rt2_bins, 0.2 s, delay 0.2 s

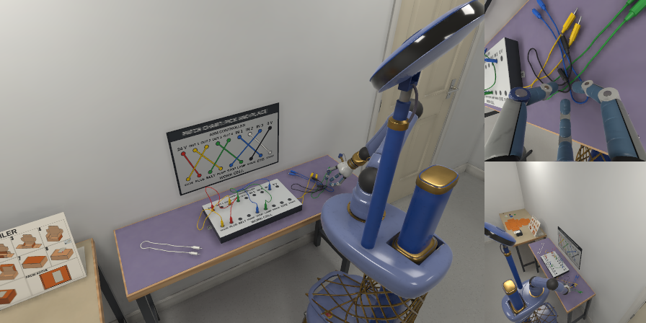R 383 -149 62, 49 39 -78, -62 -47 -63, 26, tips 0 -21 147, 19 11 147, -18 11 146. Base. Camera -480 987 1157, 69 -45 -57, -58 -81 -6

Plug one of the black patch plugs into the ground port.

0 128 128 128 128 128 128 208 128 128 128 128 128 128 128 128 128 128 128 128
